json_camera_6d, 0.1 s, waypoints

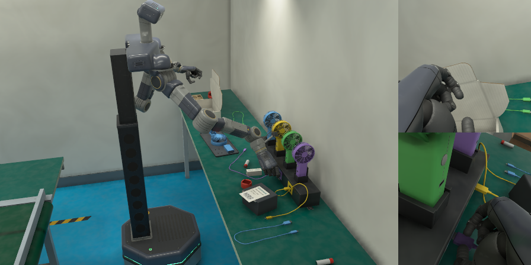R 385 216 1883, 37 81 45, 23 39 -89, 5, tips 17 32 107, 18 59 108, 6 45 62, -10 43 56, -22 42 51. L -11 -334 2442, 50 81 31, -76 58 -29, 17, tips 17 -25 106, 17 -70 108, 6 -44 74, -10 -40 66, -22 -39 59. Base. Camera 1051, -4 -90 -43
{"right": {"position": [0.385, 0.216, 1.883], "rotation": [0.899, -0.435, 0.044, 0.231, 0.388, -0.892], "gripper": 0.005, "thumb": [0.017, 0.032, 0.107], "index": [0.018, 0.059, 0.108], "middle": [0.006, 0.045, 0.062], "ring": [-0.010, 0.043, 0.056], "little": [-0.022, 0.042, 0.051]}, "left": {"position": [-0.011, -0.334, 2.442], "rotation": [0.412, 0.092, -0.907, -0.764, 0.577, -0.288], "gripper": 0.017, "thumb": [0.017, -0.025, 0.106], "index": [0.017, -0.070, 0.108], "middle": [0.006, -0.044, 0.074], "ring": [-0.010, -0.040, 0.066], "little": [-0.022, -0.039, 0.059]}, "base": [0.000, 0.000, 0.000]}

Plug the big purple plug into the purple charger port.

{"right": {"position": [0.391, 0.215, 1.886], "rotation": [0.897, -0.439, 0.048, 0.238, 0.389, -0.890], "gripper": 0.000, "thumb": [0.021, 0.057, 0.091], "index": [0.024, 0.036, 0.091], "middle": [0.006, 0.045, 0.062], "ring": [-0.011, 0.043, 0.056], "little": [-0.022, 0.042, 0.052]}, "left": {"position": [-0.010, -0.334, 2.442], "rotation": [0.412, 0.094, -0.906, -0.764, 0.578, -0.287], "gripper": 0.018, "thumb": [0.015, -0.024, 0.107], "index": [0.017, -0.070, 0.108], "middle": [0.006, -0.043, 0.073], "ring": [-0.010, -0.040, 0.065], "little": [-0.021, -0.039, 0.059]}, "base": [0.000, 0.000, -0.001]}
